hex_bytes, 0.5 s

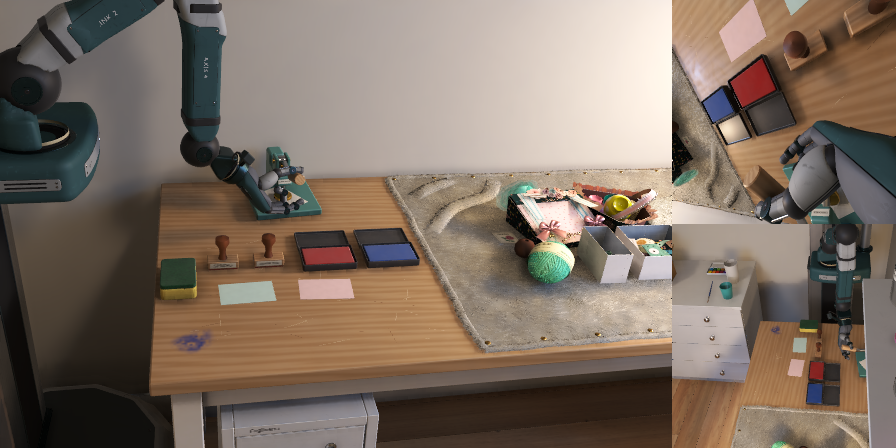R -45 691 1384, 86 4 50, 5 99 -16, 38, tips 15 5 125, 16 75 126, 6 43 74. Camera 1543, 3 49 87, 100 -5 0

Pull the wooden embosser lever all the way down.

7FD5E07FD7AC73D74673C7E962785F7FD91A7EC800800800
